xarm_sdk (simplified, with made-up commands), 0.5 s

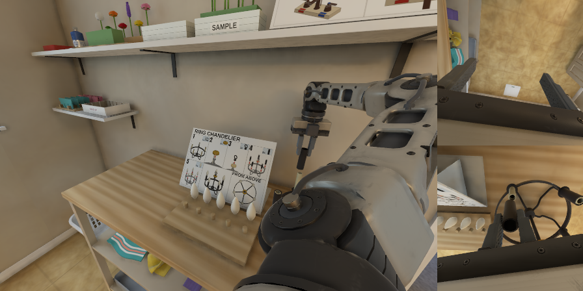R 76 -723 1110, 1 0 -100, -97 -26 -1, 24. L 398 66 1327, 0 0 -100, 0 100 0, 110. Base. Head -62 24. Camera 83 -82 1386, 43 -81 -41, -88 -47 0
right.set_servo_cartesian([76.5, -723.3, 1109.8, -179.2, 0.0, -75.2])
right.set_gripper_position(184)
left.set_servo_cartesian([397.8, 66.4, 1327.4, -179.9, 0.0, -179.9])
left.set_gripper_position(850)
base.move(0.0, 0.0, 0.0)
head.move(-62.0, 24.0)

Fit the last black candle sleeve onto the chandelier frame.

right.set_servo_cartesian([71.5, -729.3, 1094.1, -179.5, -0.1, -75.2])
right.set_gripper_position(161)
left.set_servo_cartesian([397.9, 66.5, 1327.4, -180.0, 0.0, -179.9])
base.move(-0.2, 0.0, 0.0)
